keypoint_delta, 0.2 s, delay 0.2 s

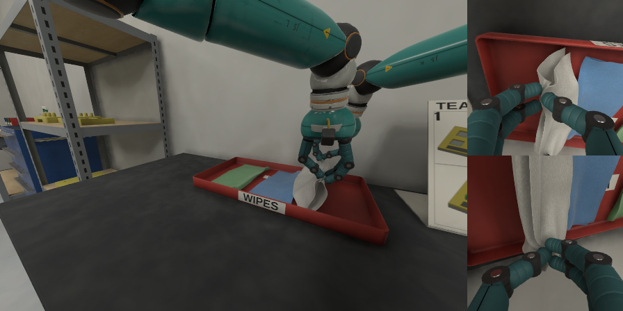R 293 133 490, -8 91 41, -82 -29 49, 0, tips 0 -1 143, 12 8 146, -12 11 145. L 199 131 326, 18 97 18, -86 7 50, 0, tips 0 4 142, 12 -12 146, -12 -12 146. Base. Head 5 15. Camera 234, 0 26 97, 100 0 0

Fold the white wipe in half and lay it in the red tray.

R503502498501500499501500500t500518489i500481491m500487494 L503502498501500500501500500t500485492i500514493m500516493 B500500500
